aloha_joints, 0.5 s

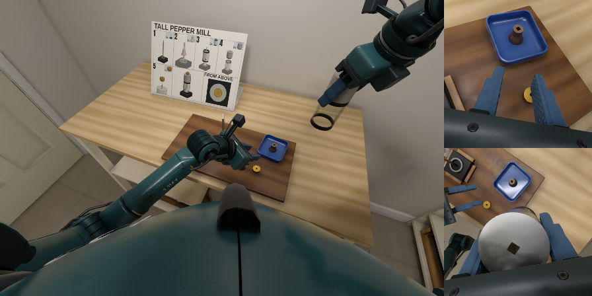R joints 84 58 -64 117 -93 93 30, 450 -217 315, 29 16 -94, 47 -88 -1, 52. L joints 22 12 -45 103 -149 60 -6, 459 -67 89, 43 -63 -64, -83 -56 0, 34. Torso joints 442. Base. Head 4 52. Camera 104 5 563, 61 4 -79, 6 -100 0
[0.389, 0.214, -0.789, 1.806, -2.605, 1.044, -0.112, 0.31, 1.467, 1.012, -1.121, 2.042, -1.621, 1.625, 0.518, 0.47, 0.442, 0.000, 0.000, 0.000, 0.063, 0.911]

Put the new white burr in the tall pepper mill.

[0.271, 0.404, -0.607, 1.917, -2.592, 1.011, -0.042, 0.31, 1.469, 1.011, -1.121, 2.042, -1.621, 1.626, 0.519, 0.38, 0.442, 0.000, 0.000, 0.000, 0.063, 0.910]
